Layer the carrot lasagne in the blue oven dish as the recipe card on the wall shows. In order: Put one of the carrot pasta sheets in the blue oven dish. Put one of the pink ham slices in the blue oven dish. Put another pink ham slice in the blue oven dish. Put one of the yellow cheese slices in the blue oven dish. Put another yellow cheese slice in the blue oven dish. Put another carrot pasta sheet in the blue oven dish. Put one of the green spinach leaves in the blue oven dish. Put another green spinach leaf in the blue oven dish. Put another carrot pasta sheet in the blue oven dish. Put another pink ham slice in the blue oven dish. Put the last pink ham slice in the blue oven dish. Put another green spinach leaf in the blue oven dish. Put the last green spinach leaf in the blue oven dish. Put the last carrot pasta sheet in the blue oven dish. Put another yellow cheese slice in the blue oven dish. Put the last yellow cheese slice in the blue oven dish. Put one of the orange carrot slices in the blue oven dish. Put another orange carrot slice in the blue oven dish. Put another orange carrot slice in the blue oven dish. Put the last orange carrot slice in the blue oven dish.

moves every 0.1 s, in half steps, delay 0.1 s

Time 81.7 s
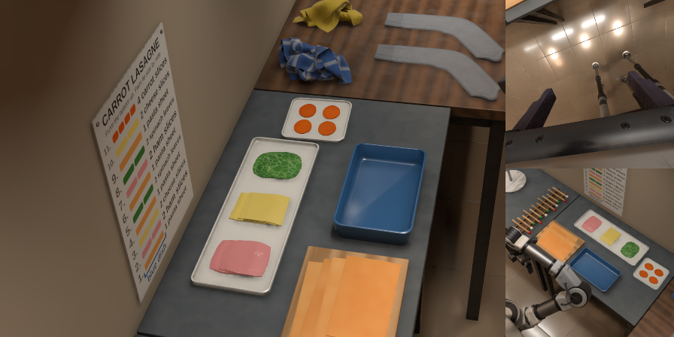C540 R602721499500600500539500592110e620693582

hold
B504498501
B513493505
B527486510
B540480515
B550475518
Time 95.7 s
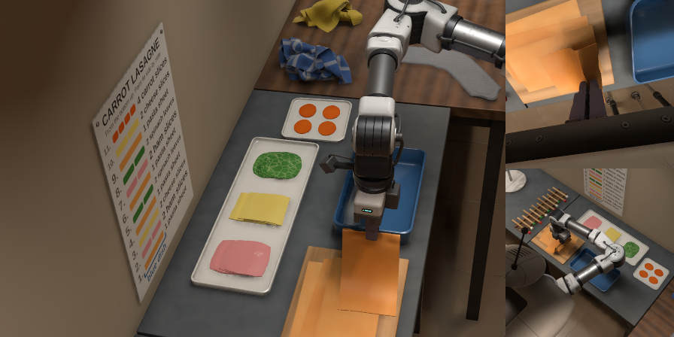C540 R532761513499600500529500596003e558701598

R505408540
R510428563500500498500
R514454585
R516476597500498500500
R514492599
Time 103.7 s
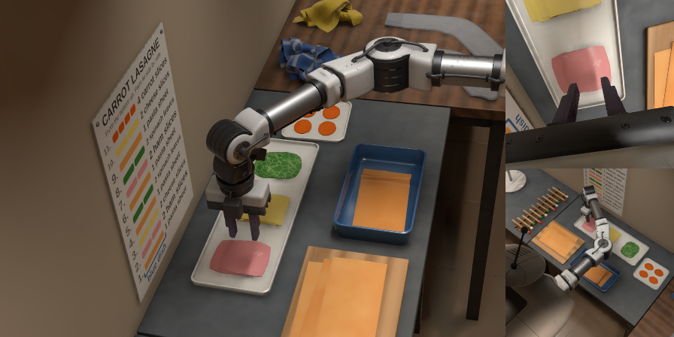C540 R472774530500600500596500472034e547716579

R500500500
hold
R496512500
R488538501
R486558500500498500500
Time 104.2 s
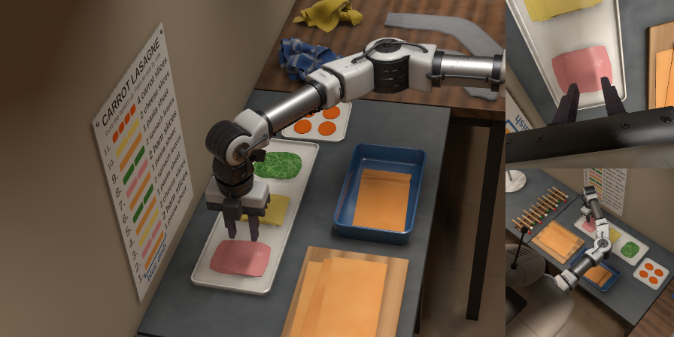C540 R471776530500600500596500471034e547716578

R490566499500496500500
R494558499
R498544500
R500526500
R500512500
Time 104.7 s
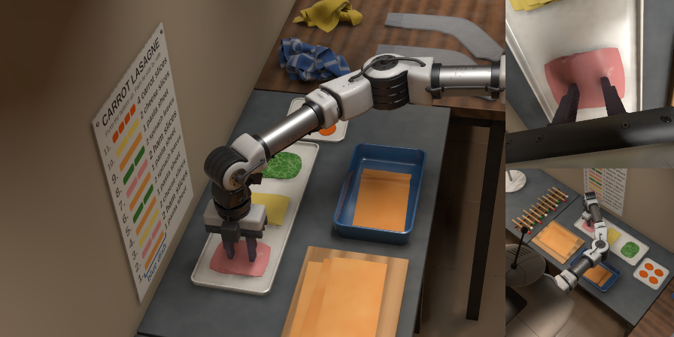C540 R469789530500600500596500473034e546723575

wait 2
R500508500
R500506500
R500504500
R500504500500500498490
R500504500500500500490
R500506500500500500490
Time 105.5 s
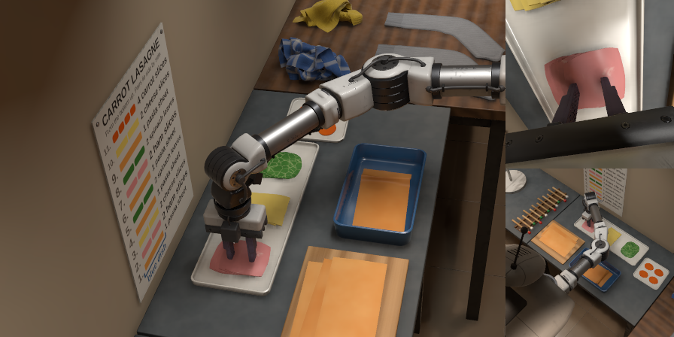C540 R469789530500600500596500473034e546723575

hold
hold
R502504500500500498490
R502504500500500498490
R502506500502500498490
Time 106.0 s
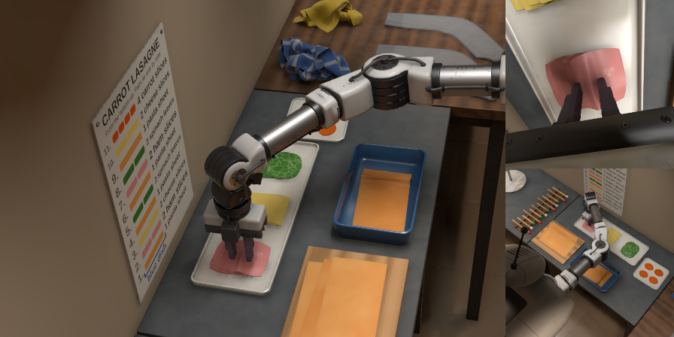C540 R468789530500600500596500473024e546723575

R502506500502500500491
R502504500500500500493
hold
R500506500500500498495
hold
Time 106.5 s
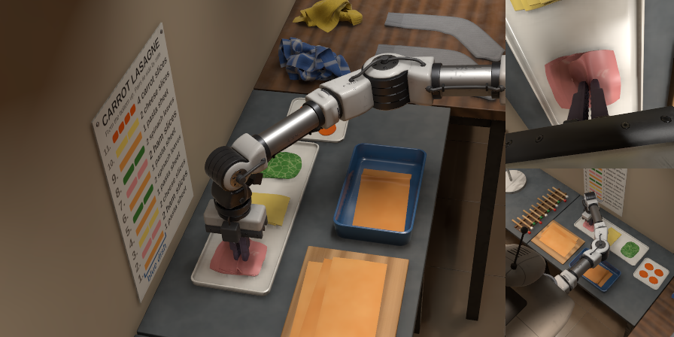C540 R469789530500600500596500473003e546723575

hold
R502504500
R500502500
R500500500
R500498500
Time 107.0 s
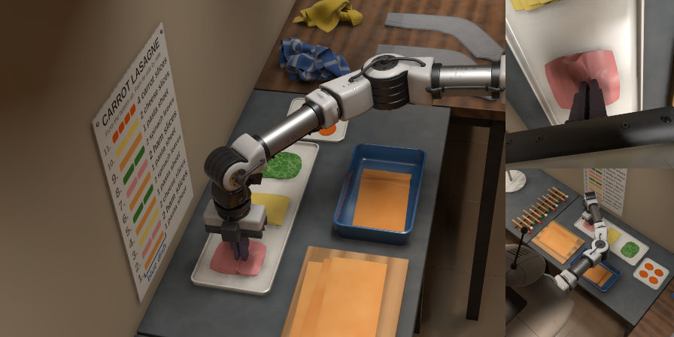C540 R469789530500600500596500473003e546723574

hold
hold
R506476499
R514448496
R526422499
R541416507
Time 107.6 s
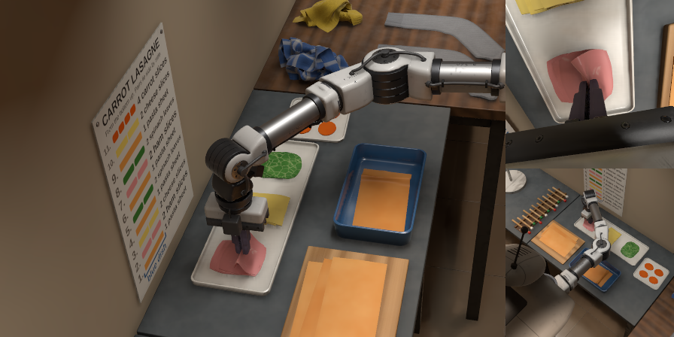C540 R471782530500600500596500473003e546720576

R557430521
R571454538e538490578
R583478551e549502589
R589492558498502500500
R592498562
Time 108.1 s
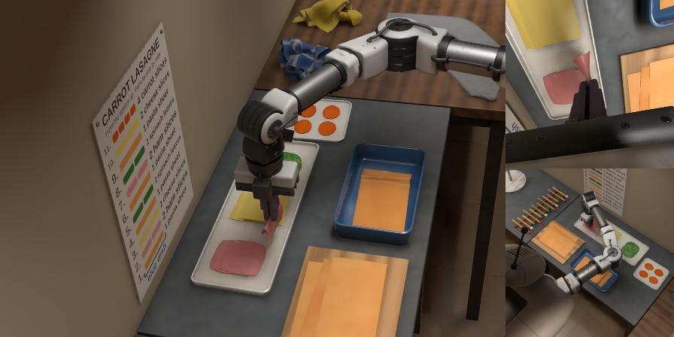C540 R490769539499600500596501473003e557715598

R592498560
R592500560
R590500562
R590500562
R592500562
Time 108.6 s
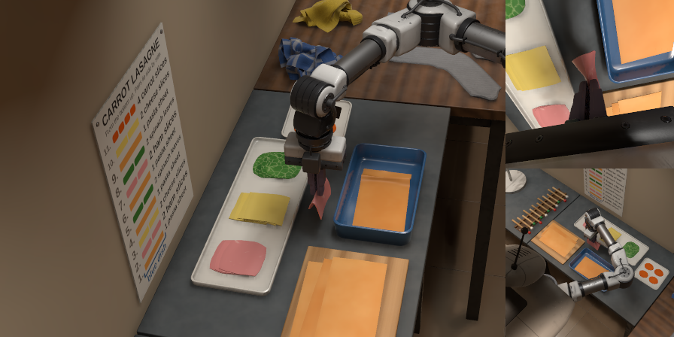C540 R512769553499600500596501472003e572715615

R592502562500502498500
R592506560
R591516558e598518547
R589524556
R585530552
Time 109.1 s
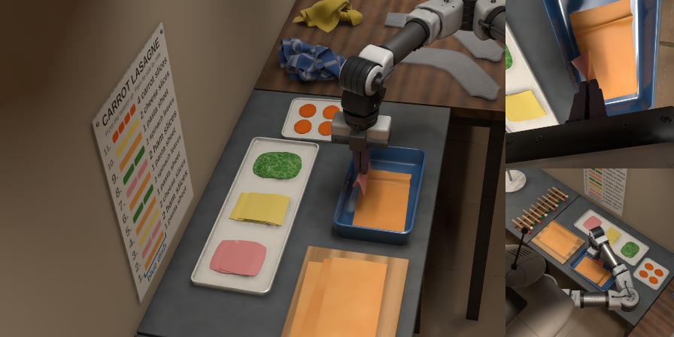C540 R536771567500600500596500472003e596716629

R578530545
R560524533
R541516523
R522508514
hold
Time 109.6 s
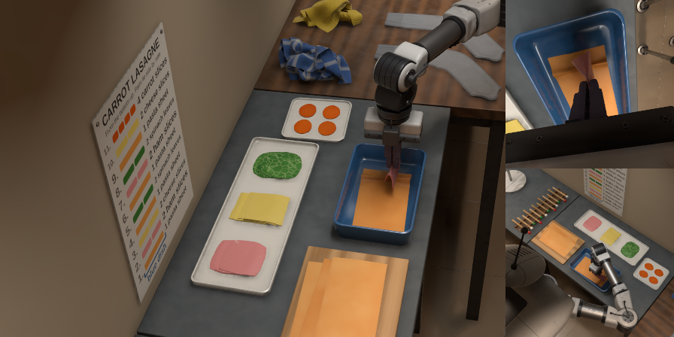C540 R552777576500600500596500472003e618720635

R500500500500502500500
R498500500
hold
hold
hold
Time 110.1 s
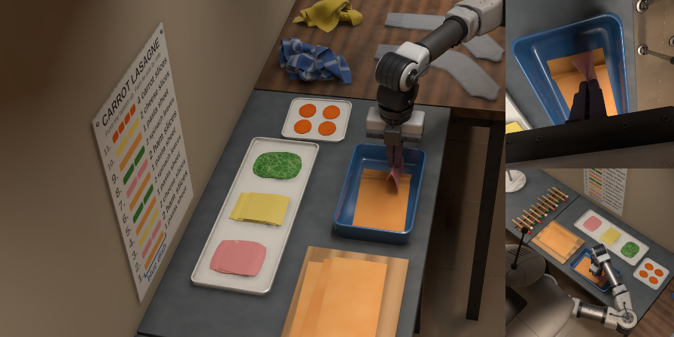C540 R552777576500600500596500471003e619720635

R494512501
R486524502
R470526506
R457524509
R453524512
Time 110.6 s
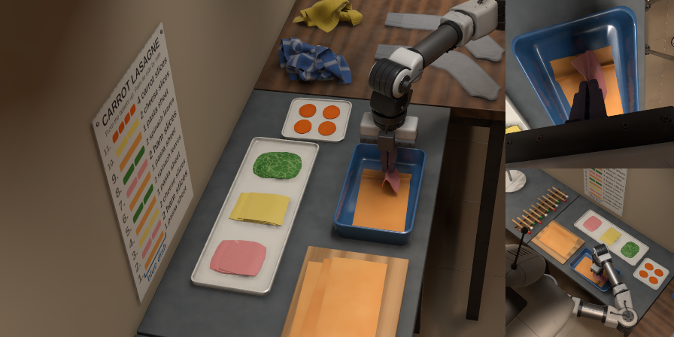C540 R548781577500600500596500471003e617721635

R463526510
R484526504
R504524500
R517520494e512516501
R521518493e514516500
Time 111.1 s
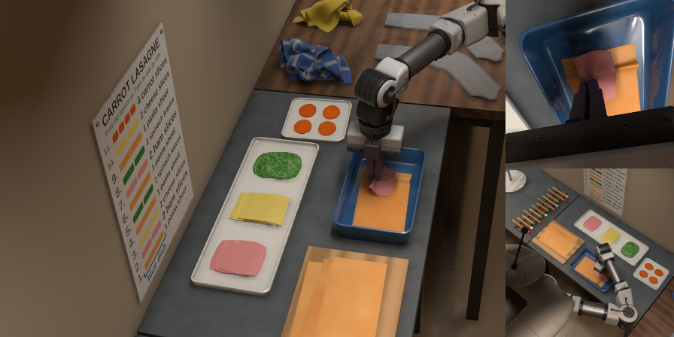C540 R543788579500600500596500471003e613724633

R512516497
R502514500500500500533
hold
R498508502
hold
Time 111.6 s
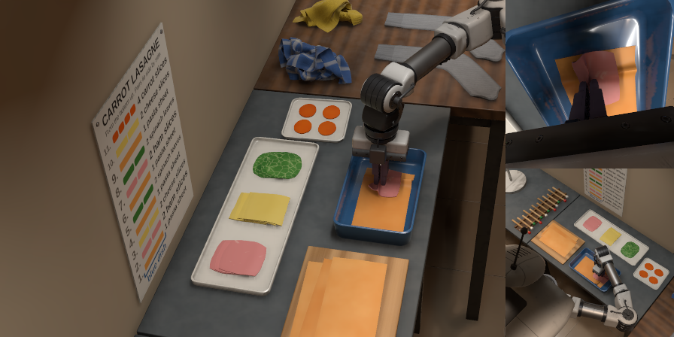C540 R545790578499600500596501471006e614726633

hold
R498508500
hold
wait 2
R498478500
R496446500500500498497
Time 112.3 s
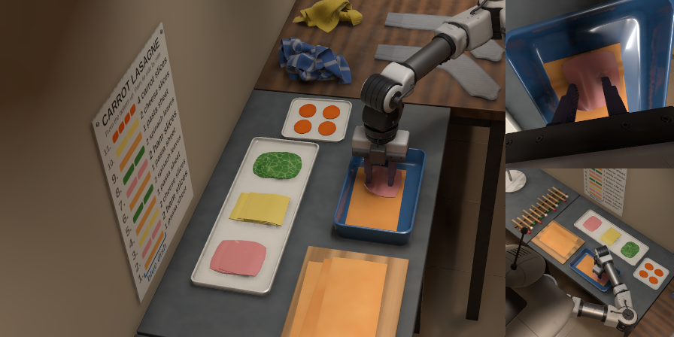C540 R545790578499600500596501471036e614726634

R487428493
R476434485
R450458468
R426480452500498500500
R411494442e395504460
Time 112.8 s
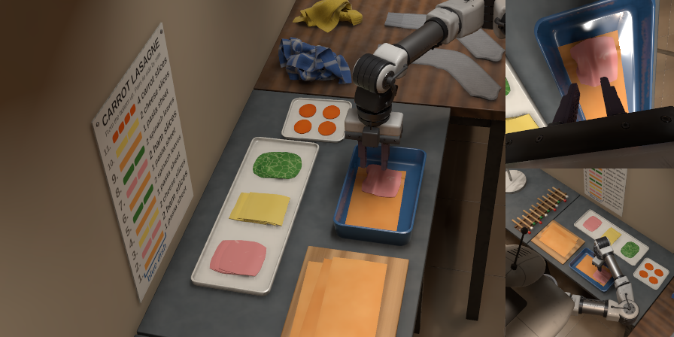C540 R537776574500600500596500471033e602718631

R406498439
R406500439500500500503
R406500439
R404500439
R404500441
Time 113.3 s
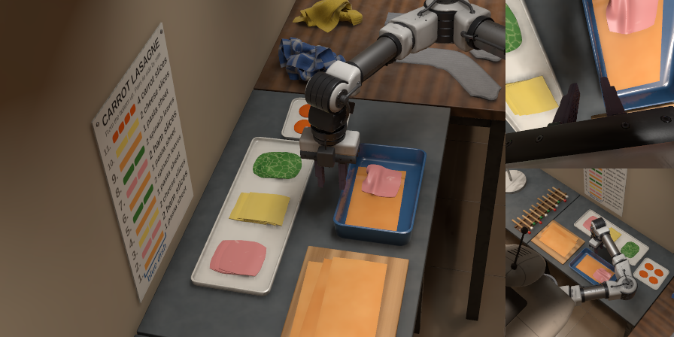C540 R515775560501600500596499472033e580719620

R404498441500498502500
R404498441
R404500439
R404500439
R404500441
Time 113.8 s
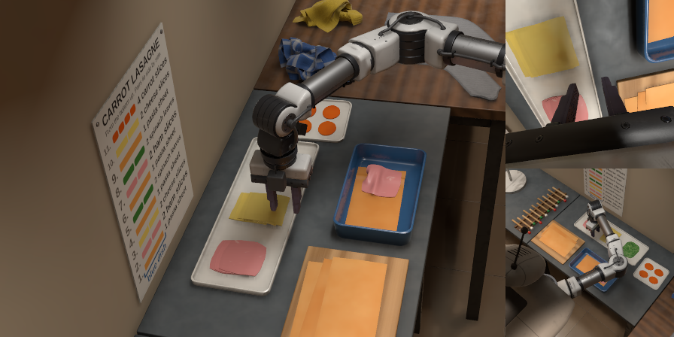C540 R490774545501600500596499473036e559717601

R407498443500498500500
R419498449
R435500459
R461500480
R485500496
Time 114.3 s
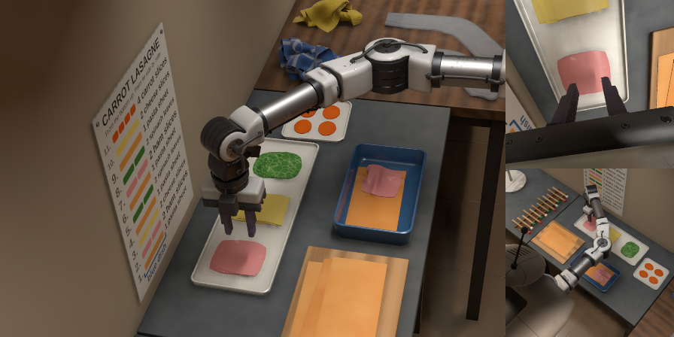C540 R468774531501600500596499473036e546716575

hold
hold
R500526500
R500552502500502500500
R500566502500504500500
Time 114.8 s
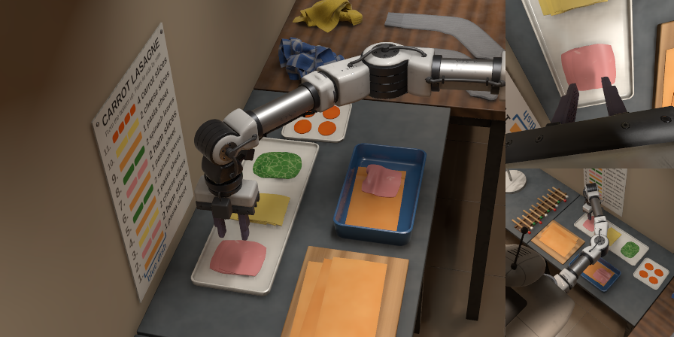C540 R466775531500600500596500473036e545716573

R500562502
R500550500
R500536500
R500518500
hold
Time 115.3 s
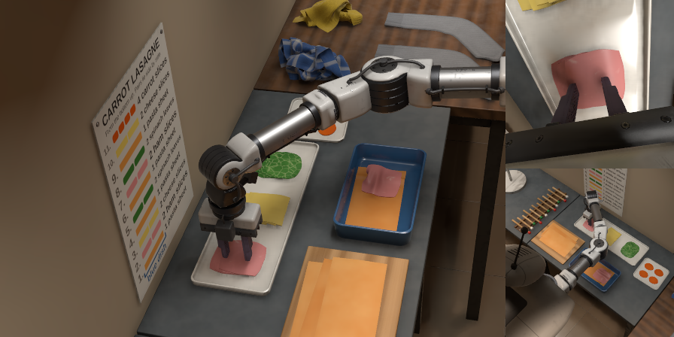C540 R466789531500600500596500472035e545723572

R500506500500500500497
hold
hold
R500506500500500498496
R502506500
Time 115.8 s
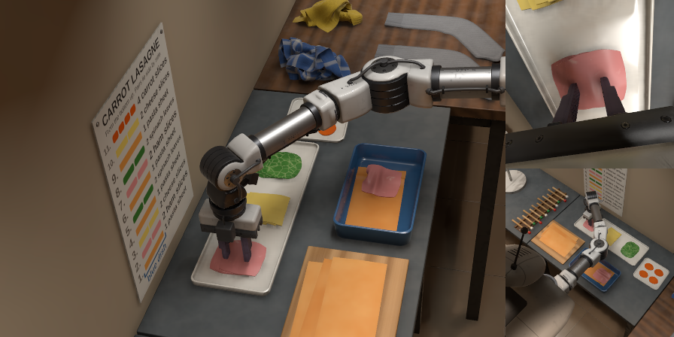C540 R466789531499600500596500472032e545723573

R502506500502500500503
hold
R502506500500500498500
hold
hold
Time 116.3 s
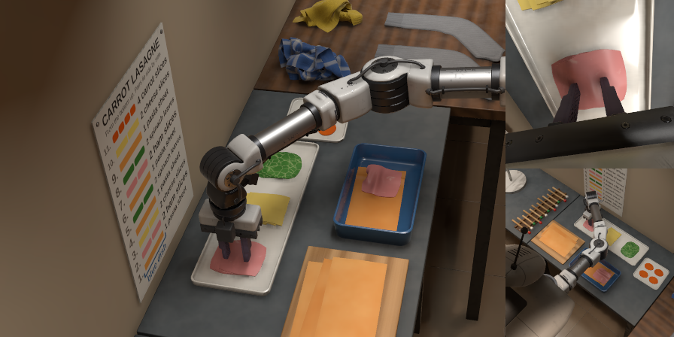C540 R466789531500600500596500471034e545723573

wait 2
R500506500500500500490
R500506500500500500490
R502506500500500498490
hold
R502506500500500498490
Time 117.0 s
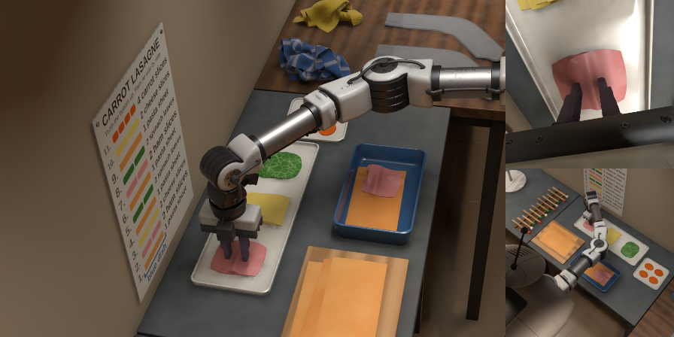C540 R466789531500600500596500471025e545723573

R502506500500500500490
R502506500500500500490
R502506500502500498492
R500506500502500498493
R500504502500500498495
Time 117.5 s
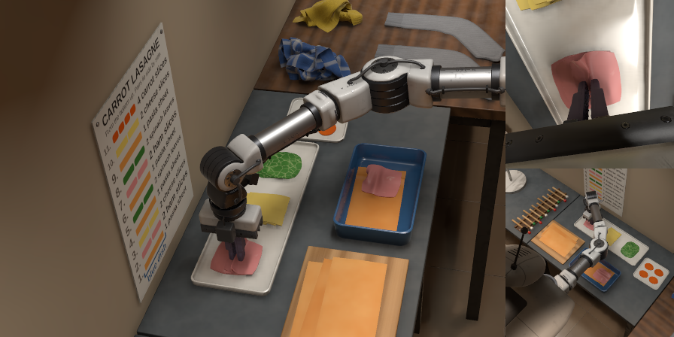C540 R466789531500600500596500471006e545723573

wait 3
R500506500
R500504500
R500502500
R500498500
hold
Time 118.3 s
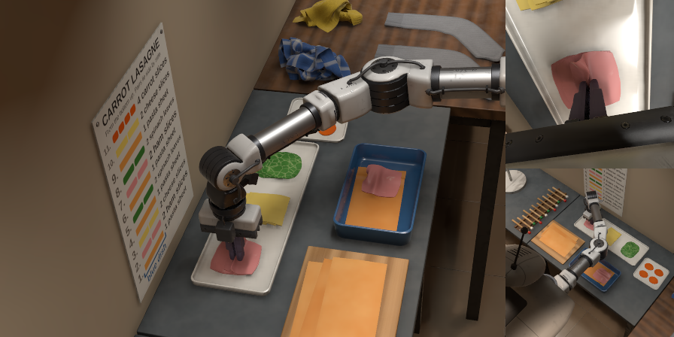C540 R466789531500600500596500471003e545723572

hold
hold
R506476499
R514450498e504484520
R526424499
R540416501500500500500
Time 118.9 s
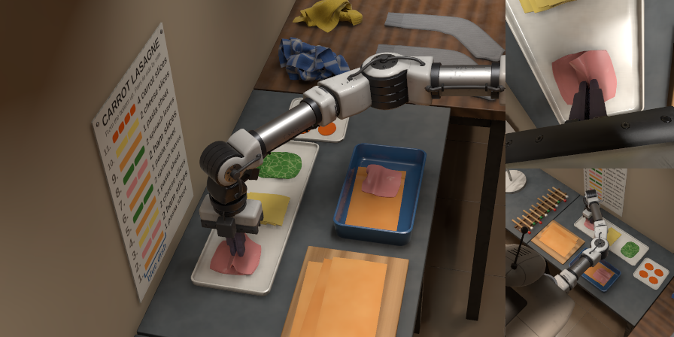C540 R468784531500600500596500471003e546721574

R559426509
R579450519
R590474530
R597490533
R601498534
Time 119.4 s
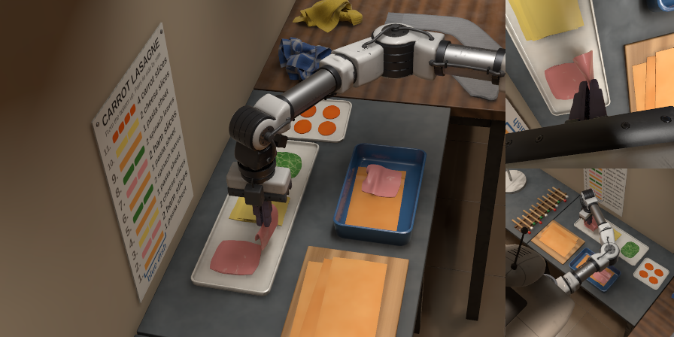C540 R484769534499600500596501471003e553715591

R603500534
R601502536500500500500
R601502536
R601500536
R601500536e567512558
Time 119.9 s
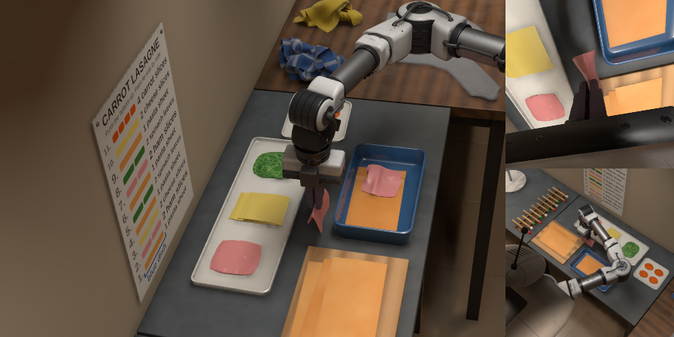C540 R511769542499600501596501471003e568715611

R601502534
R599508535
R590520532
R578534525
R558536517
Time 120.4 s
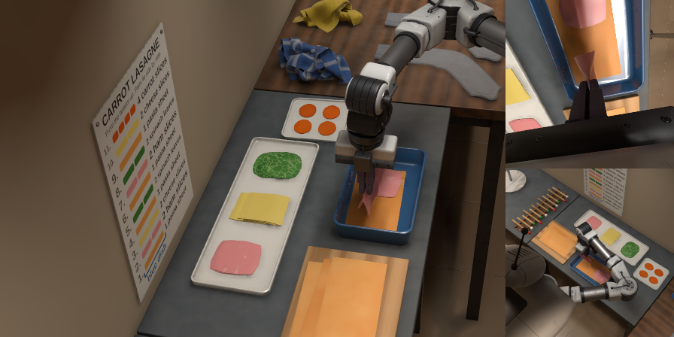C540 R536771551499600501596501471003e586718624

R538530512
R519518506
R506508501
hold
hold
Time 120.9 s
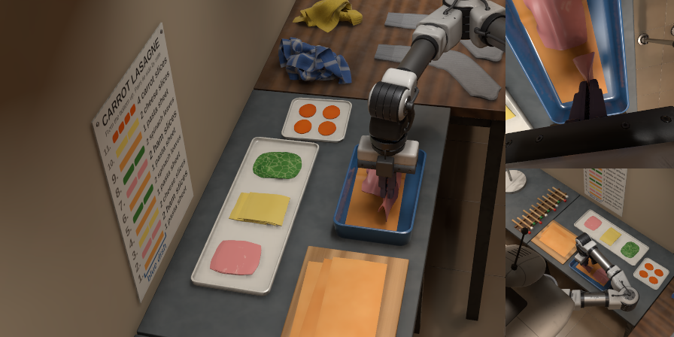C540 R545777553500600500596500471003e594721628

hold
hold
hold
hold
hold
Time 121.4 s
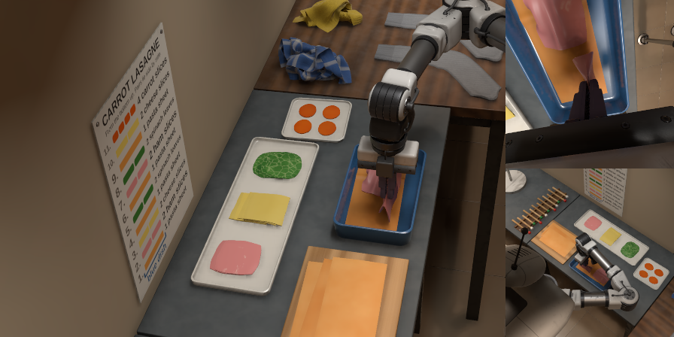C540 R545777553500600500596500471003e594721628

hold
hold
hold
hold
hold
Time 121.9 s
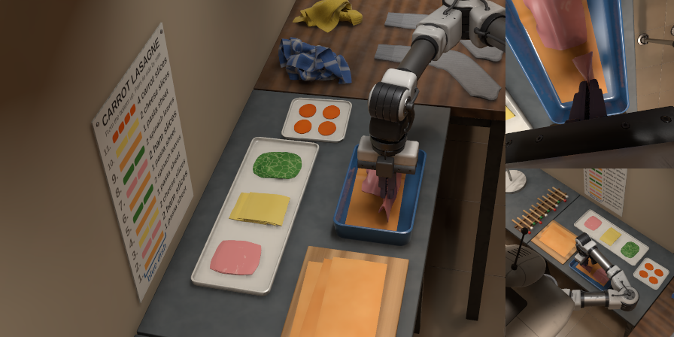C540 R545777553500600500596500471003e594721628

hold
hold
hold
hold
hold
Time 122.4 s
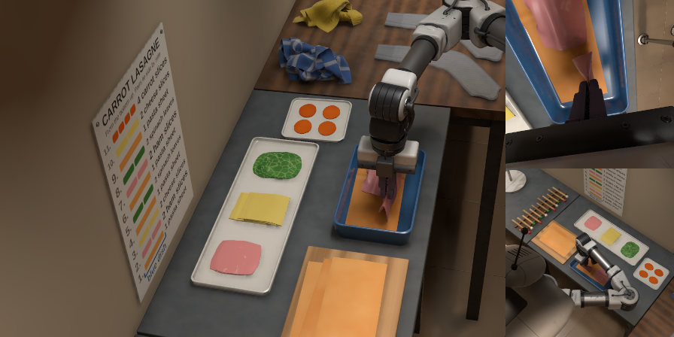C540 R545777553500600500596500471003e594721628

hold
hold
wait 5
R494510503
R485520506
R469524508
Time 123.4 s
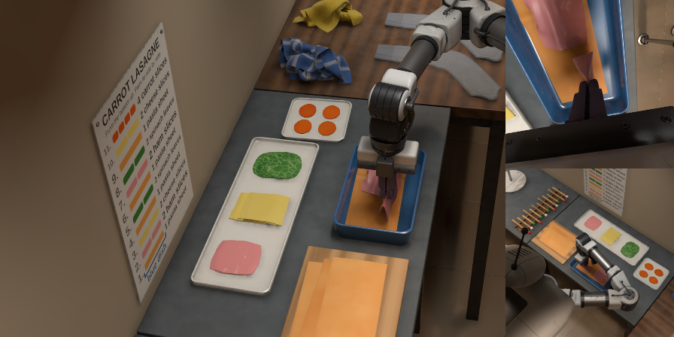C540 R545778554500600500596500471003e594721628

R455522511
R453524514
R461526513
R482526504
R504524498
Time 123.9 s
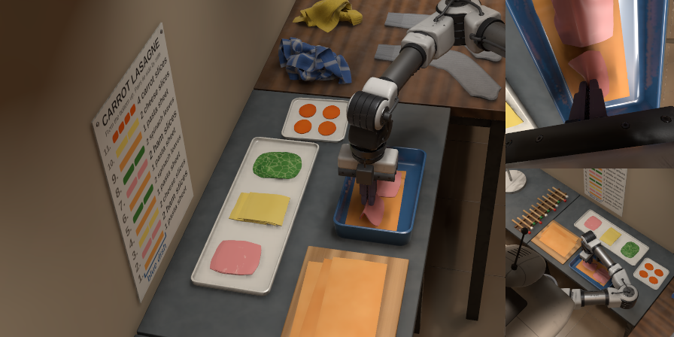C540 R534785557500600500596500471003e590724626

R519520494e510518503
R522518495
R512518499
R502518500500500500533
R496510500
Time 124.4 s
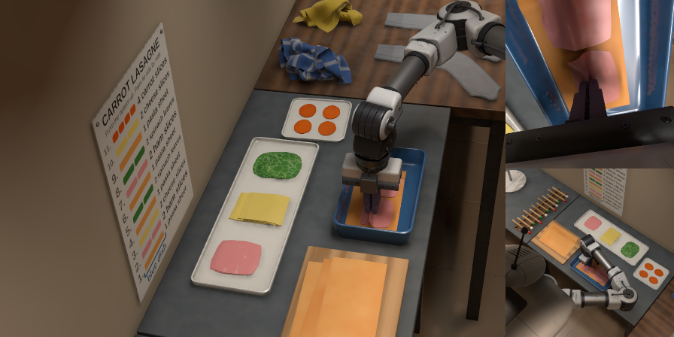C540 R538789556500600500596500471003e592727626

hold
hold
hold
hold
hold
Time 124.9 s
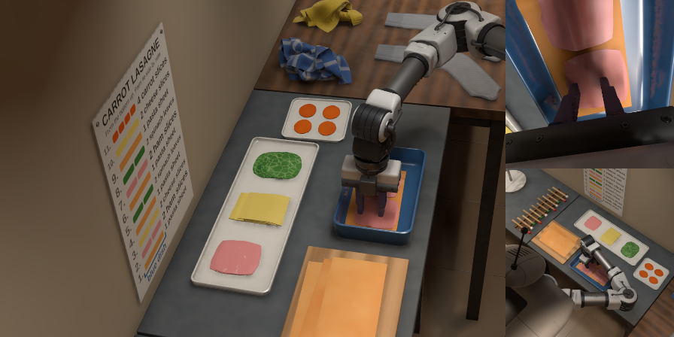C540 R537790556500600500596500471036e592727626

hold
R500472500
R498442500500500498505
R486428502
R470436504
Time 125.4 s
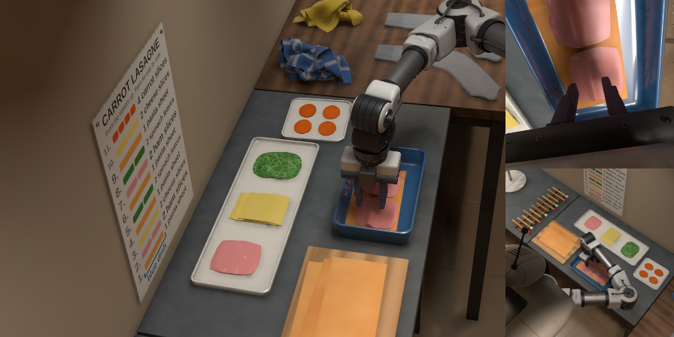C540 R537783556500600500596500471037e591724626

R439456509
R413478514
R397494514e448500468
R391498515
R389500517
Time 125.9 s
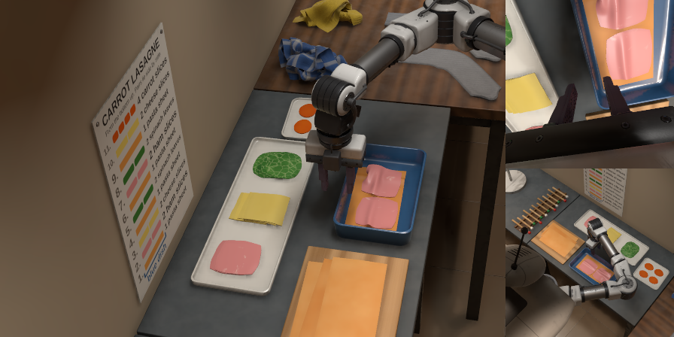C540 R517775559501600500596499471041e583719622

R387498517
R387498517500500500500
R391498515
R405500515
R423500511
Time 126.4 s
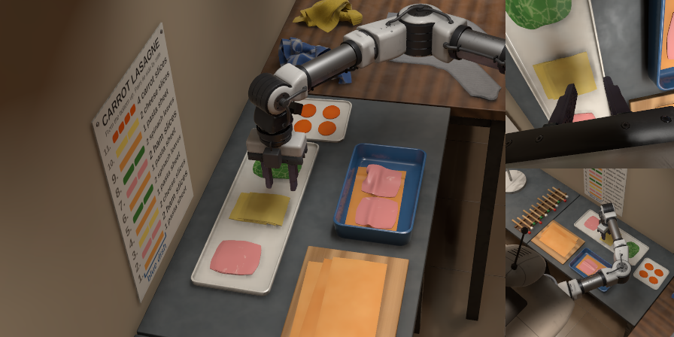C540 R489774564501600500596499471041e567717610

R455500507
hold
R498500502
hold
R500504500
